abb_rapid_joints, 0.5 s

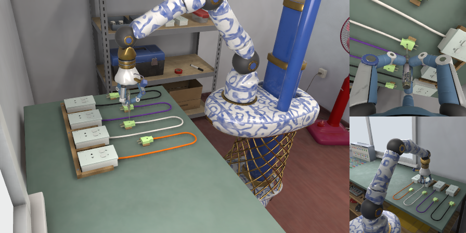R joints 0 32 -1 87 2 61 7, 570 3 104, 0 2 -100, 99 -14 0, 9, tips 0 -13 132, 9 6 131, -11 8 132. Torso joints 429. Base. Camera 831 964 686, -36 -76 -54, -92 40 5
MoveAbsJ [-0.3,31.7,-0.7,86.8,1.7,61.4,7.0], vmax, fine, tool0;
g_MoveTo 8.7;
Set_thumb [0.0,-12.6,132.0];
Set_index [8.8,5.5,130.6];
Set_middle [-11.2,8.4,132.1];
Set_torso [429.1];
Set_base [0.0,0.0,0.0];

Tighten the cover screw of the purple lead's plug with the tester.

MoveAbsJ [-0.4,32.0,-0.7,87.2,1.6,60.8,7.0], vmax, fine, tool0;
g_MoveTo 0.0;
Set_thumb [0.0,1.9,120.9];
Set_index [-10.4,-1.5,114.7];
Set_middle [8.7,-7.7,110.1];
Set_base [0.0,0.1,0.0];
